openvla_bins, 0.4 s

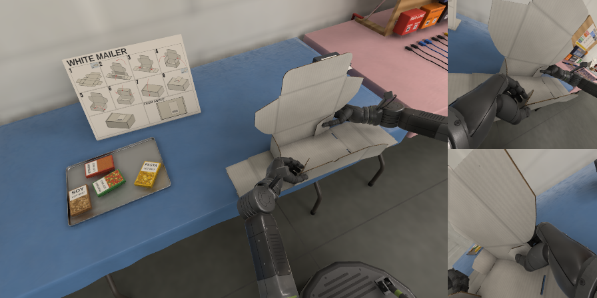R 348 -98 875, -86 51 -5, -45 -70 55, 4, tips 14 32 124, 22 51 125, 4 50 125, -11 50 119, -28 88 110. L 230 66 739, 89 9 44, 25 71 -66, 19, tips 15 -26 124, 21 -60 125, 4 -59 125, -12 -57 121, -28 -58 109. Base. Camera 1454, -6 -63 -77

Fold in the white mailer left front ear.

128 128 128 128 128 128 0 128 128 128 128 128 128 128 128 128 128 128 128 128 128 128 94 124 102 131 115 144 199 129 147 128 128 110 129 128 110 129 128 108 128 129 106 128 128 128 128
